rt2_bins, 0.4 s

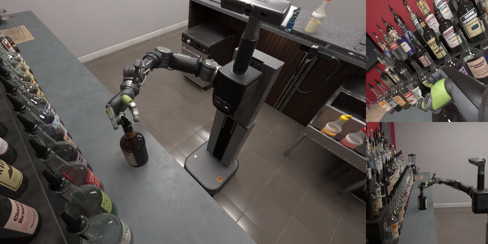R 609 -40 225, 19 96 -20, 98 -19 0, 32, tips 16 18 114, 17 82 113, 7 50 70, -12 46 64, -26 44 58. Camera 723 324 650, -45 -45 -77, -73 68 3

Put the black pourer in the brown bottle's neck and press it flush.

0 123 107 135 128 128 128 158 128 128 128 128 128 128 128 128 128 128 128 128 128 128 128
